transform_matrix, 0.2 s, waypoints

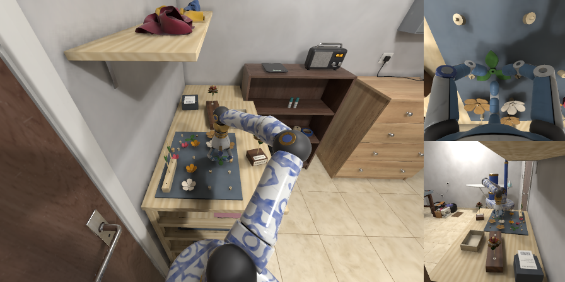R 456 -315 875, -2 1 -100, 95 32 -1, 29, tips 0 -23 133, 20 12 133, -19 11 133. Base. Camera 7 98 1505, 60 -48 -65, -62 -78 0
matrix: -0.320 0.947 -0.016 0.456 0.947 0.321 0.012 -0.315 0.017 -0.012 -1.000 0.875; gripper: 0.029; thumb: 0.000 -0.023 0.133; index: 0.020 0.012 0.133; middle: -0.019 0.011 0.133
base: 0.000 0.000 0.000

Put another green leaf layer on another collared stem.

matrix: -0.319 0.948 -0.013 0.458 0.948 0.319 0.008 -0.317 0.012 -0.010 -1.000 0.859; gripper: 0.024; thumb: 0.000 -0.020 0.132; index: 0.016 0.010 0.130; middle: -0.015 0.009 0.131
